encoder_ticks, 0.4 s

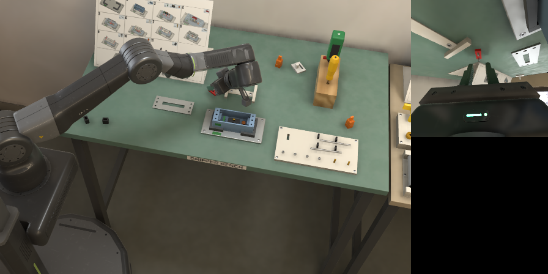R joints 53 79 22 40 94 69, 559 -505 44, 38 55 -74, -83 56 0, 28. Torso joints 509. Base. Camera -688 -703 1432, 59 11 -80, 20 -98 2
2648,2947,2298,2498,3115,2830,28,509,0,0,2048

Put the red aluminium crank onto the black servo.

2604,2895,2378,2365,3013,2851,28,509,0,0,2048
